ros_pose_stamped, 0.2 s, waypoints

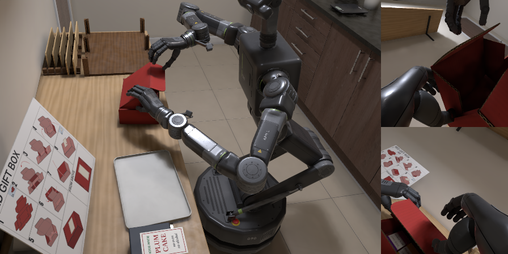R 463 -37 194, 58 28 -76, 68 35 65, 49, tips 15 15 124, 21 79 126, 4 80 126, -13 79 121, -28 82 109. L 558 90 106, 64 -58 -50, -22 48 -85, 43, tips 15 -21 124, 21 -79 125, 4 -79 126, -13 -80 122, -27 -82 109. Base. Camera 558 1152 853, -16 -76 -63, -99 14 7
right_pose: {position: {x: 0.4634, y: -0.0365, z: 0.1944}, orientation: {x: 0.492, y: 0.800, z: 0.289, w: 0.187}}
right_gripper: {position: 0.0495}
right_thumb: {thumb_x: 0.0153, thumb_y: 0.0147, thumb_z: 0.1243}
right_index: {index_x: 0.0213, index_y: 0.0787, index_z: 0.1256}
right_middle: {middle_x: 0.0037, middle_y: 0.0796, middle_z: 0.1255}
right_ring: {ring_x: -0.0127, ring_y: 0.0795, ring_z: 0.1214}
right_little: {little_x: -0.0277, little_y: 0.0817, little_z: 0.1089}
left_pose: {position: {x: 0.5578, y: 0.0897, z: 0.1056}, orientation: {x: -0.266, y: 0.823, z: -0.436, w: 0.249}}
left_gripper: {position: 0.0431}
left_thumb: {thumb_x: 0.0152, thumb_y: -0.0208, thumb_z: 0.1239}
left_index: {index_x: 0.0209, index_y: -0.0789, index_z: 0.1248}
left_middle: {middle_x: 0.0040, middle_y: -0.0789, middle_z: 0.1255}
left_ring: {ring_x: -0.0126, ring_y: -0.0797, ring_z: 0.1217}
left_little: {little_x: -0.0274, little_y: -0.0819, little_z: 0.1090}
base: {forward: 0.0000, left: 0.0000, turn_left: 0.000}

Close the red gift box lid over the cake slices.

right_pose: {position: {x: 0.4697, y: 0.0032, z: 0.1923}, orientation: {x: 0.598, y: 0.738, z: 0.241, w: 0.198}}
right_gripper: {position: 0.0483}
right_thumb: {thumb_x: 0.0151, thumb_y: 0.0147, thumb_z: 0.1243}
right_index: {index_x: 0.0213, index_y: 0.0788, index_z: 0.1256}
right_middle: {middle_x: 0.0038, middle_y: 0.0793, middle_z: 0.1242}
right_ring: {ring_x: -0.0121, ring_y: 0.0803, ring_z: 0.1209}
right_little: {little_x: -0.0277, little_y: 0.0817, little_z: 0.1087}
left_pose: {position: {x: 0.5588, y: 0.0893, z: 0.0998}, orientation: {x: -0.268, y: 0.823, z: -0.435, w: 0.249}}
left_gripper: {position: 0.0647}
left_thumb: {thumb_x: 0.0151, thumb_y: 0.0018, thumb_z: 0.1237}
left_index: {index_x: 0.0210, index_y: -0.0787, index_z: 0.1248}
left_middle: {middle_x: 0.0040, middle_y: -0.0784, middle_z: 0.1250}
left_ring: {ring_x: -0.0127, ring_y: -0.0802, ring_z: 0.1216}
left_little: {little_x: -0.0275, little_y: -0.0822, little_z: 0.1091}
base: {forward: 0.0000, left: -0.0002, turn_left: 0.000}
